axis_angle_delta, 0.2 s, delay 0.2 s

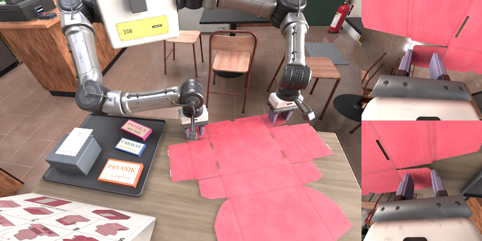R 474 95 895, 0 0 -100, -10 -99 0, 41. L 503 424 896, 0 1 -100, -9 -100 -1, 41. Camera 917 -16 1434, -68 10 -72, 23 97 -8

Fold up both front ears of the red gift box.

right position: -4.8 1.0 0.4; rotation: -0.08 0.12 -0.99 2.9; gripper: 4.0
left position: -2.9 -0.9 0.2; rotation: -0.01 0.05 -1.00 3.5; gripper: 4.0
